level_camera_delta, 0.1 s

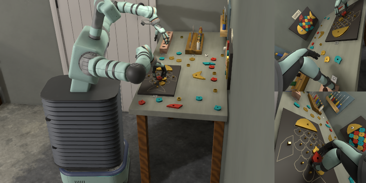R 72 853 1641, 0 100 0, 88 0 48, 28, tips 12 19 104, 18 59 105, 3 60 106. L 110 793 2033, 0 100 0, -73 0 68, 81, tips 13 10 103, 18 -89 104, 3 -90 105. Base. Camera 897, -3 50 87, 100 6 0

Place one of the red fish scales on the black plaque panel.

R501506500500500500485t501509498i500496499m500494498 L500500500 B500500500
